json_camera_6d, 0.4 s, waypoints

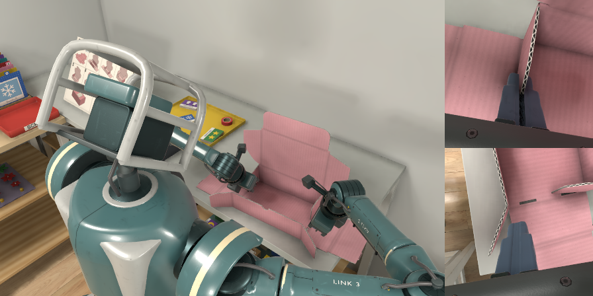R 251 204 1028, -13 49 86, 56 -69 47, 0. L 87 125 1257, 37 36 86, 81 33 -48, 3. Base. Camera 882, -2 -80 -60
{"right": {"position": [0.251, 0.204, 1.028], "rotation": [-0.821, -0.541, 0.183, 0.557, -0.686, 0.468], "gripper": 0.000}, "left": {"position": [0.087, 0.125, 1.257], "rotation": [0.458, -0.873, 0.166, 0.810, 0.332, -0.484], "gripper": 0.003}, "base": [0.000, 0.000, 0.000]}

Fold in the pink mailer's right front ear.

{"right": {"position": [0.215, 0.258, 1.025], "rotation": [-0.818, -0.512, 0.263, 0.569, -0.650, 0.504], "gripper": 0.000}, "left": {"position": [0.086, 0.132, 1.262], "rotation": [0.473, -0.862, 0.182, 0.804, 0.337, -0.491], "gripper": 0.003}, "base": [0.000, 0.000, 0.000]}
